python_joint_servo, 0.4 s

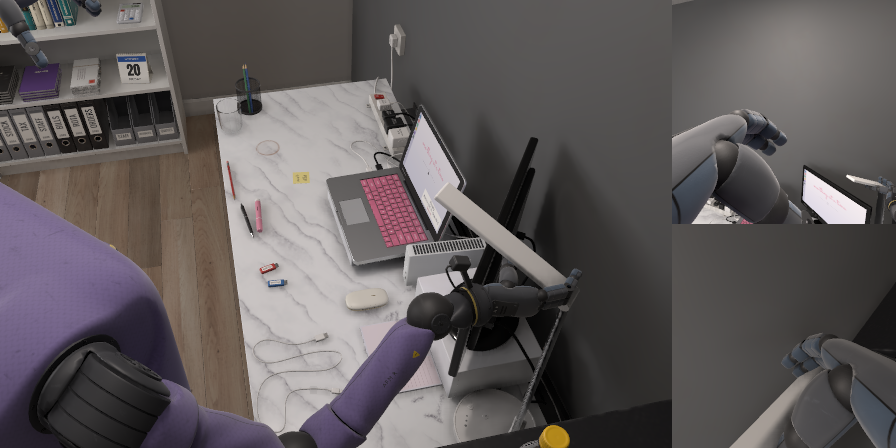R joints 24 25 14 92 -21 -39 124, 593 -563 523, 100 -1 -2, -1 -100 -3, 83, tips 7 -12 103, 26 94 106, 7 94 106. L joints 95 32 -27 126 75 -90 91, 330 80 851, 17 -78 -60, -92 8 -37, 83, tips 17 11 104, 26 -92 107, 7 -92 107. Torso joints 540. Camera -114 -643 1286, 58 38 -73, 55 -84 0
right.servo_j([0.419, 0.428, 0.243, 1.600, -0.373, -0.685, 2.172])
right.gripper.move(0.083)
right.move_thumb(0.007, -0.012, 0.103)
right.move_index(0.026, 0.094, 0.106)
right.move_middle(0.007, 0.094, 0.106)
left.servo_j([1.667, 0.556, -0.465, 2.199, 1.314, -1.579, 1.596])
left.gripper.move(0.083)
left.move_thumb(0.017, 0.011, 0.104)
left.move_index(0.026, -0.092, 0.107)
left.move_middle(0.007, -0.092, 0.107)
torso.move(0.540)

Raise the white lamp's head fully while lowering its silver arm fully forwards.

right.servo_j([0.501, 0.337, 0.275, 1.691, -0.196, -0.978, 2.204])
right.gripper.move(0.074)
right.move_thumb(0.030, -0.008, 0.104)
right.move_index(0.026, 0.092, 0.107)
right.move_middle(0.007, 0.087, 0.108)
left.servo_j([1.668, 0.554, -0.467, 2.196, 1.312, -1.579, 1.595])
